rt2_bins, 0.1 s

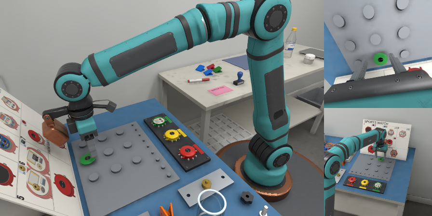R 789 -18 855, 0 -1 -100, -20 98 -1, 62. Camera 707 527 1302, -23 -82 -53, -96 29 -3

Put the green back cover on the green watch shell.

0 129 128 123 129 129 128 111
